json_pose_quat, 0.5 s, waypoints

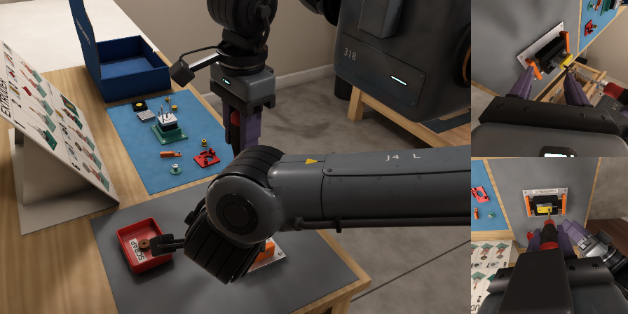R 411 64 235, -1 0 -100, -14 99 0, 30. L 455 132 111, -38 -59 -71, -39 -59 70, 58. Base. Camera 657 525 595, -36 -71 -60, -89 45 0
{"right": {"position": [0.411, 0.064, 0.235], "rotation": [0.002, 0.070, -0.998, -0.002], "gripper": 0.030}, "left": {"position": [0.455, 0.132, 0.111], "rotation": [0.366, 0.887, -0.262, -0.105], "gripper": 0.058}, "base": [0.000, 0.000, 0.000]}

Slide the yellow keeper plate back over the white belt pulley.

{"right": {"position": [0.411, 0.062, 0.230], "rotation": [0.003, -0.345, -0.939, -0.003], "gripper": 0.000}}
